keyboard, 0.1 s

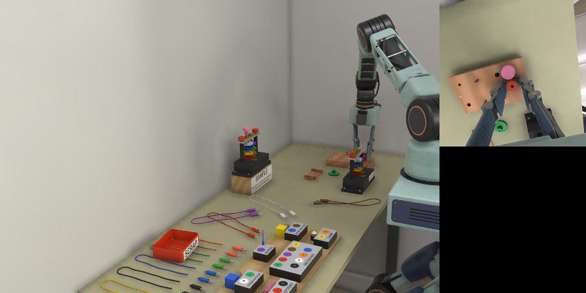R 501 645 1821, 0 100 1, 86 1 -52, 31. Base. Camera 1358, -1 31 95, 100 5 0

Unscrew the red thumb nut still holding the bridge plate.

> r1
